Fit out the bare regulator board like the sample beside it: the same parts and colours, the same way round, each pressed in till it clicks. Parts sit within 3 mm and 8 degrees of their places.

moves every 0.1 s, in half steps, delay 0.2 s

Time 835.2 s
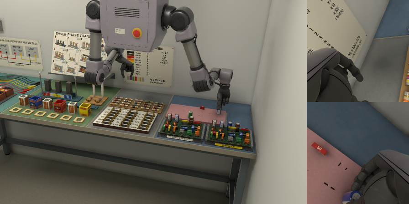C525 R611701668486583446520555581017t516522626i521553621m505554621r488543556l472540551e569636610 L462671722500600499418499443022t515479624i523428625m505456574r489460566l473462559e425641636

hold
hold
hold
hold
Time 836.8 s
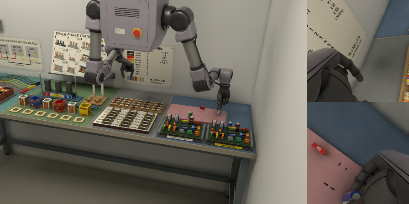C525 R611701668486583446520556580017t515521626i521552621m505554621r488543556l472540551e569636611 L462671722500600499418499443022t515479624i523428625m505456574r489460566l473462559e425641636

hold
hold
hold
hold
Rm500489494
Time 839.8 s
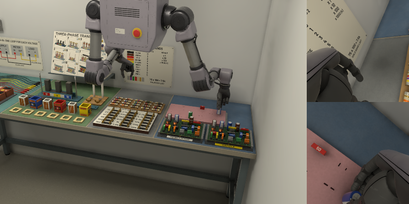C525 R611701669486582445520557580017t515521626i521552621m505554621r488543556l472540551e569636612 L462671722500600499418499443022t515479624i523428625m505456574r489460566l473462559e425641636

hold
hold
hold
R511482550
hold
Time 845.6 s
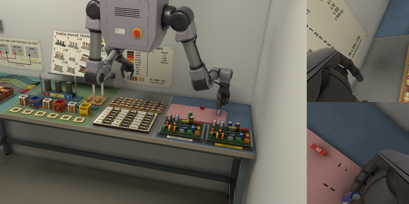C525 R611701669485580442519559578017t515521626i521551621m505554621r488543556l472540551e569636615 L462671722500600499418499443022t515479624i523428625m505456574r489460566l473462559e425641636

hold
hold
R511482548502500499500
hold
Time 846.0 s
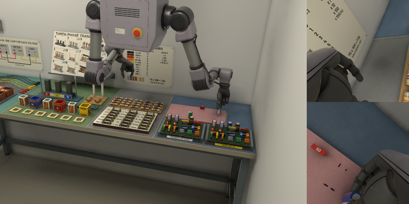C525 R611701669485580442519559578017t515521626i521551621m505554621r488543556l472540551e569636615 L462671722500600499418499443022t515479624i523428625m505456574r489460566l473462559e425641636

hold
Rt507556472
hold
hold
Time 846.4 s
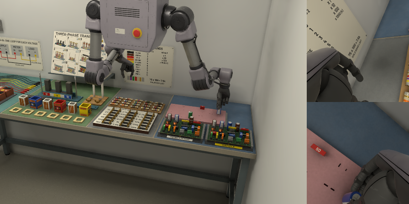C525 R611701669485580442519560578017t515521626i521551621m505554621r488543556l472540551e569636615 L462671722500600499418499443022t515479624i523428625m505456574r489460566l473462559e425641636

hold
hold
hold
hold
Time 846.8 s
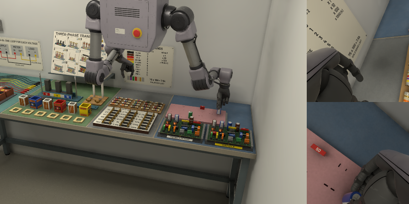C525 R611701669485580442519560578017t515521626i521551621m505554621r488543556l472540551e569636615 L462671722500600499418499443022t515479624i523428625m505456574r489460566l473462559e425641636

hold
hold
hold
hold
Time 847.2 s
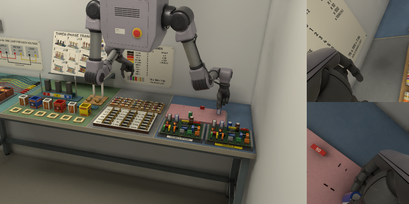C525 R611701669485580442519560578017t515521626i521551621m505554621r488543556l472540551e569636615 L462671722500600499418499443022t515479624i523428625m505456574r489460566l473462559e425641636

hold
hold
hold
R511482548502498499500
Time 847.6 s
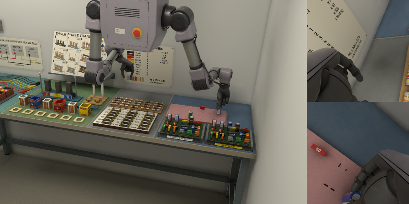C525 R611701669485580442519560578017t515521626i521551621m505554621r488543556l472540551e569636615 L462671722500600499418499443022t515479624i523428625m505456574r489460566l473462559e425641636

hold
hold
hold
hold
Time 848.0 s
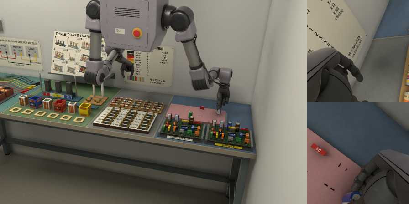C525 R611701669486580441519561577017t515521626i521551621m505554621r488543556l472540551e569636616 L462671722500600499418499443022t515479624i523428625m505456574r489460566l473462559e425641636

hold
hold
hold
hold
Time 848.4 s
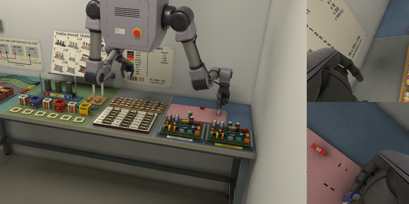C525 R611701669486580441519561577017t515521626i521551621m505554621r488543556l472540551e569636616 L462671722500600499418499443022t515479624i523428625m505456574r489460566l473462559e425641636

hold
hold
hold
hold
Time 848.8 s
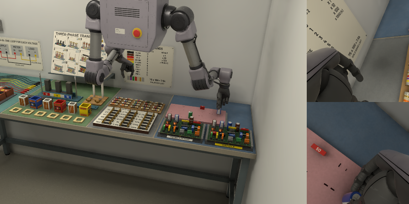C525 R611701669486580441519561577017t515521626i521551621m505554621r488543556l472540551e569636616 L462671722500600499418499443022t515479624i523428625m505456574r489460566l473462559e425641636

hold
R511482548502500499500
hold
hold
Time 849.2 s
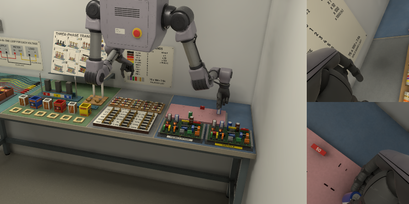C525 R611701669486579441519561577017t515521626i521551621m505554621r488543556l472540551e569636616 L462671722500600499418499443022t515479624i523428625m505456574r489460566l473462559e425641636

hold
hold
R511482548
hold
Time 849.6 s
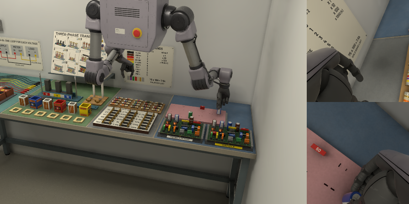C525 R611701669486579441519561577017t515521626i521551621m505554621r488543556l472540551e569636616 L462671722500600499418499443022t515479624i523428625m505456574r489460566l473462559e425641636

hold
hold
hold
R511484550
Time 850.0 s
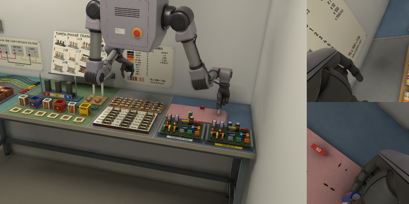C525 R611701669486579441519561577017t515521626i521551621m505554621r488543556l472540551e569636616 L462671722500600499418499443022t515479624i523428625m505456574r489460566l473462559e425641636

R511484550503500501500
hold
R511482548
hold
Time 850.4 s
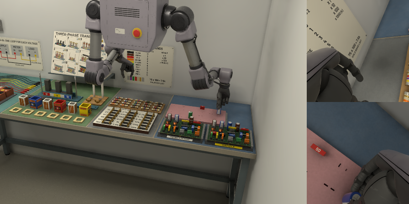C525 R611702669485579440519562576017t515520626i521550620m505553621r488543556l472540551e569635617 L462671722500600499418499443022t515479624i523428625m505456574r489460566l473462559e425641636

hold
hold
hold
hold
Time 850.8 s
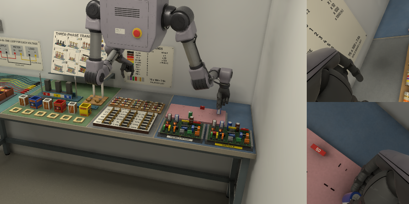C525 R611701669485579440519562576017t515520626i521551620m505553621r488543556l472540551e569635617 L462671722500600499418499443022t515479624i523428625m505456574r489460566l473462559e425641636

hold
hold
hold
hold
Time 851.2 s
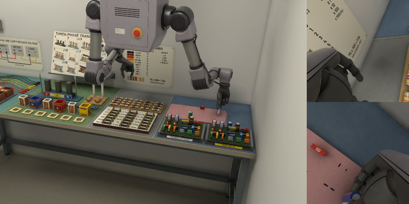C525 R611701669485579440519562576017t515520626i521551620m505553621r488543556l472540551e569635617 L462671722500600499418499443022t515479624i523428625m505456574r489460566l473462559e425641636

hold
hold
R512482547502500499500
hold
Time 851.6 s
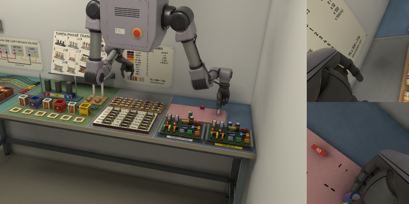C525 R610702670485579440519562576017t515520626i521551620m505553621r488543556l472540551e569635617 L462671722500600499418499443022t515479624i523428625m505456574r489460566l473462559e425641636

hold
R512482547
hold
hold
